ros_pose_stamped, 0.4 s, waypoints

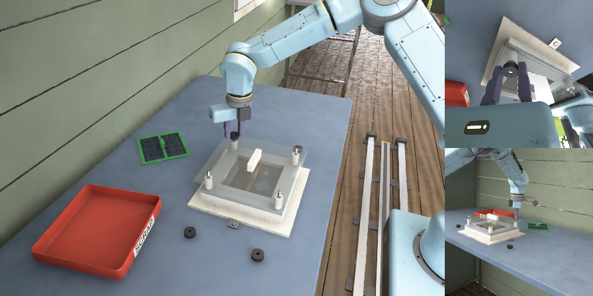R 587 -170 97, -1 0 -100, -74 -68 1, 27. Base. Camera 337 546 585, 31 -75 -58, -92 -38 0
pose: {position: {x: 0.5867, y: -0.1699, z: 0.0969}, orientation: {x: 0.915, y: -0.403, z: -0.003, w: 0.002}}
gripper: {position: 0.0266}
base: {forward: 0.0000, left: 0.0000, turn_left: 0.000}

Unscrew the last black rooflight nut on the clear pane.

pose: {position: {x: 0.5797, y: -0.1626, z: 0.0969}, orientation: {x: 0.765, y: -0.644, z: -0.005, w: 0.001}}
gripper: {position: 0.0352}
base: {forward: 0.0000, left: -0.0001, turn_left: 0.000}
